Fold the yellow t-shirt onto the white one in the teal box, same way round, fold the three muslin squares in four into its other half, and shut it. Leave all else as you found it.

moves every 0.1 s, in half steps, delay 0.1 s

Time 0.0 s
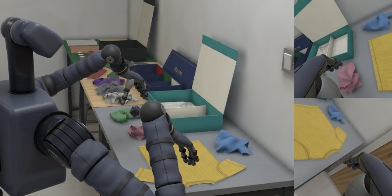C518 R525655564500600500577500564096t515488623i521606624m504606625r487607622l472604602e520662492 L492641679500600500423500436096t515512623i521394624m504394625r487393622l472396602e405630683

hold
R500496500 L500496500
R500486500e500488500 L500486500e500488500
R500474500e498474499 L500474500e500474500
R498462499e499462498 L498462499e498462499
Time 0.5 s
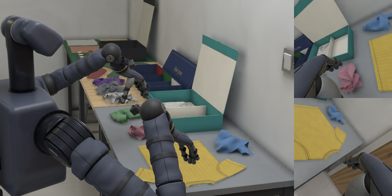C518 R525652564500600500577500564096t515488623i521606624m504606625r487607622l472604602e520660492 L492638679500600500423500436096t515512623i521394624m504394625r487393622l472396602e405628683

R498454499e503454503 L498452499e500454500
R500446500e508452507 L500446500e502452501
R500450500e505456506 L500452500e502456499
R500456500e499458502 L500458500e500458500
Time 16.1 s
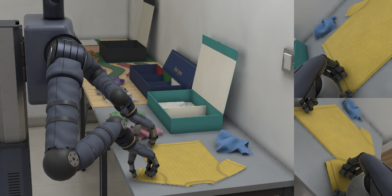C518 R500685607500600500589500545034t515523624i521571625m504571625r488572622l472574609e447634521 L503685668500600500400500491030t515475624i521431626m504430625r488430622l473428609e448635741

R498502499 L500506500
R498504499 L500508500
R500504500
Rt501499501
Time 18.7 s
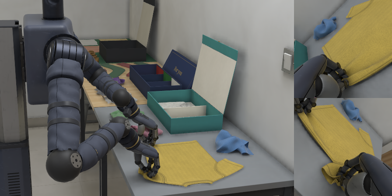C518 R504685609501600501589499545000t515552618i523559625m503556624r488554622l472556609e449636523 L506685668500600499400500491000t519452620i523440626m504450622r488447622l472445609e448634741

Ri497476490m501490496 Lt502470481i496527488r500502500l501502500
Rt507523485i501474489r500499500l500499500 Lt502470481m501505498
Rr500499500l500499500
Rt505524484i498474488m502489495r500498500l500498500 Lt503469481r500501500l500501500
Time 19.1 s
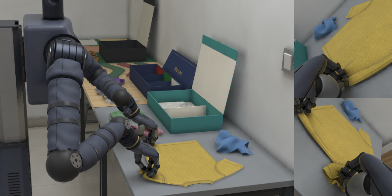C518 R504685609501600501589499545000t516552618i523559626m503555625r488552622l472554609e449636523 L506685668500600499400500491000t518452621i522440626m504451622r488449622l473447609e448634741

Rt505525484 Lt503469480i497528487
hold
Ri497474488 Lm500506497
hold
Rm501488494
Lt503469480
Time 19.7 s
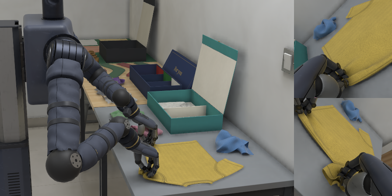C518 R504685609501600501589499545000t515553618i522560626m503556625r488551622l472553609e449636523 L506685668500600499400500492000t518452621i522440626m504451622r488450622l473448609e448634741

hold
hold
hold
hold
hold
hold
hold
hold
Ri498473488
hold
Rt506525484r500499500l500499500
hold
Ri497473487
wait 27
R501500498 L501504502
R502490499 L501500502502498501500
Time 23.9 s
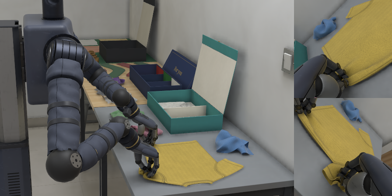C518 R504685609501600500589499545000t515553619i523559626m502556625r488550622l472552609e449636523 L506685668500600499400500492000t518452621i522440626m504451622r488450622l473448609e448634741

R508476500499500502500t506525483 L504494501
R511464503 L504488501502496501500
R515462505 L504484501
R518466503499500502500 L504484501499496502500
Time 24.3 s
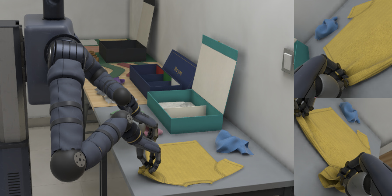C518 R506679609500600500589500545000t515553619i523559626m502556625r488550622l472552609e453636523 L506683668500600500401500489000t518452621i522440626m504451622r488450622l473448609e449634740

R520470504499502504500 L504488501
R524474505497504503500 L506490502501496502500
R525478508 L508490502501496504500
R529478509499504502500 L508490502
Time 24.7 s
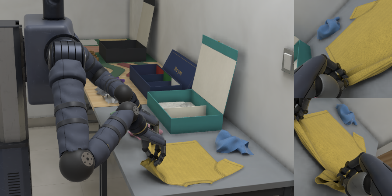C518 R511673610498600499590502543000t515553619i523559626m502556625r488550622l472552609e459638526 L507680669498600500401498487000t518452621i522440626m504451622r488450622l473448609e451634740

R533480508499504504500 L508492500499498504500
R537482509499504504500 L510492501
R541484510499504502500 L511492503499496502500
R541486510499504502500 L510494503499496502500
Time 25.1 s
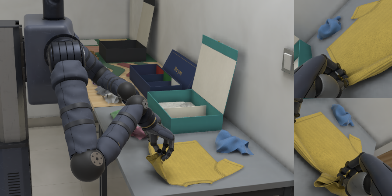C518 R518669612496600498591505541000t515553619i523559626m502556625r488550622l472552609e466640532 L509678669496600500401496485000t518452621i522440626m504451622r488450622l473448609e453633739

R534490510499504502500 L508496502
R527494508 L506498502499498502500
R513498504
R504500501 L502500501
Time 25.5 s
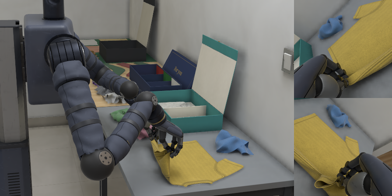C518 R524667614494600498592506539000t515553619i523559626m502556625r488550622l472552609e470641535 L511678669495600499402494483000t518452621i522440626m504451622r488450622l473448609e453633739

hold
hold
hold
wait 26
R510500501497502503500 L502500501499500502500
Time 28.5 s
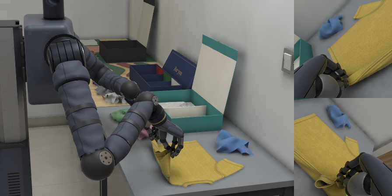C518 R524667614495600498592506539000t515553619i523559626m502556625r488550622l472552609e470641535 L511678669495600499402494483000t518452621i522440626m504451622r488450622l473448609e453633739

R522500504496502505500 L506500502500498506500
R533502510498502508500 L511500503500498508500
R540504512497504510500 L515498505497498510500
R542506513495504509500 L515498505497498510500
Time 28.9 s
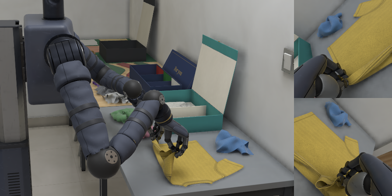C518 R530668615489599496592512537000t515553619i523559626m502556625r488550622l472552609e476642541 L513678670489599498402489482000t518452621i522440626m504451622r488450622l473448609e455632738

R541508510495504509500 L515498505499498510500
R539510510495504509500 L515500505498498512500
R537510509495504509500 L515500505497496511500
R534512510497504511500 L515502505497496511500e516490496
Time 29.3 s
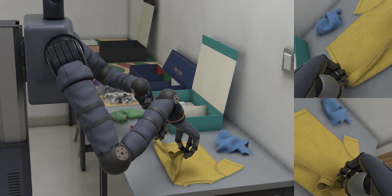C518 R538670617482598493592519534000t515553619i523559626m502556625r488550622l472552609e483642548 L516678671481598496404481480000t518452621i522440626m504451622r488450622l473448609e458631737

R533516510495504515500 L513502504498496514500
R531522509493504517500 L513504504497496518500
R531526507493502517500 L515508505494496519500
R529532507495502517500 L515512505495496517500
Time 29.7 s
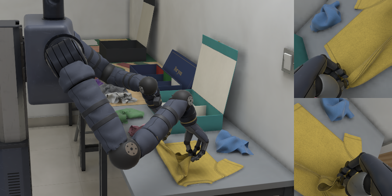C518 R545674619470595489590532530000t515553619i523559626m502556625r488550622l472552609e489641555 L518679672469595493408469478000t518452621i522440626m504451622r488450622l473448609e462630735

R527534506495504515500 L513514504497496518500
R521530506496502513500 L510512503498496514500
R513522504497502510500 L508510502497498510500
R506512502 L504506501498500506500
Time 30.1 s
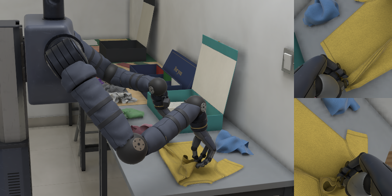C518 R549681620460591487586542528000t515553619i523559626m502556625r488550622l472552609e494640562 L520681672460591490412458477000t518451621i522440626m504451622r488450622l473448609e464630733

hold
hold
hold
L500500500
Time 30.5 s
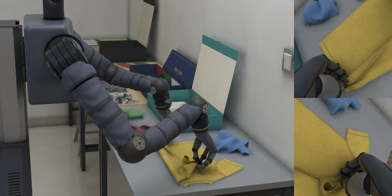C518 R549681620460591487586542527000t515553619i523559626m502556625r488550622l472552609e494641562 L520682672459591490412458477000t518451621i522440626m504451622r488450622l473448609e464630732

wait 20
R504498501t505522486i497476489m502489495r500501500l500501500 L502498501t502472483i498527489m501504498r500499500l500499500
R508498502t503505497i498488495m502498498r499508500l499507501 L506498502t500490494i499514494m500495500r499492500l499493501
R508498502t501482504i498503498m502509499r500518501l500515501 L508498502t498513502i500498498m500485502r500483501l500488500
R508498502t500472506i498510499m501513500r500514500l501517500 L508498502t497524504i500492499m500481503r500487500l500487500
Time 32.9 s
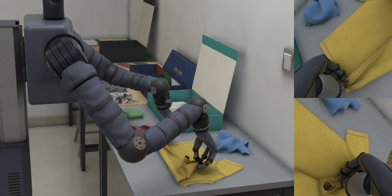C518 R550681621460591487586542527000t515553619i523559626m503557625r487555622l471556610e494640562 L521681672459591490412458477000t518452621i522439626m504449622r487445622l472444610e465629732

R508498502t501468506i498511499m501512500r501509499 L508498502t497526504i499490500m500483503r501491499l500488499
R508498502t500482503i500508501m500506501r500505499l501506499 L508498502t498515501i500493500m500492501r500494499l500491500
R506498500t500495500i500502500 L506498502t500504500i500498500m500498500
R506498500t500501500 L506498500m500501500
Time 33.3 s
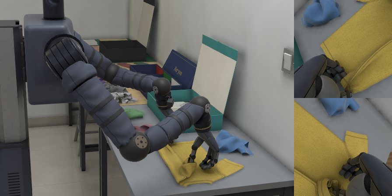C518 R552680621460591487586542527033t515522625i521570625m504570625r488569621l473571609e495640563 L523681673459591490412458477032t515477624i521431625m504429625r488431621l472429609e465629732

R506498502 L506498500
R508498502t500501500 L508496502
L504498501
hold
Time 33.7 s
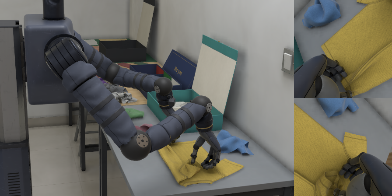C518 R553680621460591487586542527031t515524624i521569625m504570625r487570621l473572609e496639564 L524680673459591490412458477031t515476624i521431625m504430625r487430621l472428610e466628731

hold
hold
hold
R506486502501498498500t500498500i500502500m500501500r500502500l500502500 L506486502501500496500
R513470504502496492500 L513472504502498492500
